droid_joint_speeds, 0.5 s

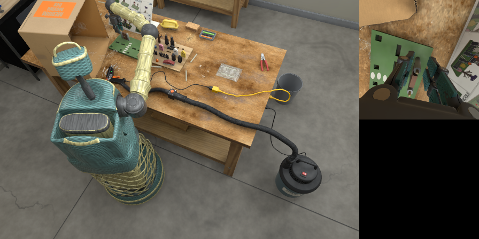R joints 104 11 72 61 -71 -84 -16, 928 34 975, 0 0 -100, 89 -46 0, 31. Torso joints 587. Base. Camera -813 -590 2486, 50 6 -86, 2 -100 -6

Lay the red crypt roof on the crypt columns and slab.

[0.13, 0.28, 0.02, 0.39, 0.01, -0.05, 0.03, 0.70, 0.000, 0.000, 0.000, 0.000]
